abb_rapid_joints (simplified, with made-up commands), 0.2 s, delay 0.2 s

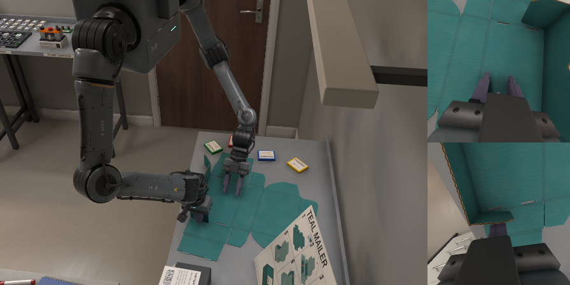R joints 5 35 -59 91 -36 -46 3, 239 -139 39, 2 16 -99, 100 3 3, 0. L joints 11 22 -54 66 -40 -14 -5, 304 42 20, 0 -58 -81, -100 0 0, 40. Torso joints 747. Base. Camera 590 -1003 1169, -25 72 -64, 94 33 0
T_ROB_R: MoveAbsJ [4.9,35.3,-59.4,90.7,-36.1,-46.0,3.3], v10, fine, tool0;
T_ROB_R: g_MoveTo 0.0;
T_ROB_L: MoveAbsJ [11.1,22.5,-54.0,66.5,-39.7,-13.8,-5.2], v10, fine, tool0;
T_ROB_L: g_MoveTo 39.8;
Set_torso [747.5];
Set_base [0.0,0.0,0.0];

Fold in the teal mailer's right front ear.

T_ROB_R: MoveAbsJ [7.3,24.7,-61.3,87.6,-43.1,-62.3,10.8], v300, fine, tool0;
T_ROB_L: MoveAbsJ [11.5,21.4,-54.6,64.2,-38.9,-13.5,-6.1], v50, fine, tool0;
T_ROB_L: g_MoveTo 39.9;
Set_torso [746.4];
Set_base [0.1,0.0,0.0];
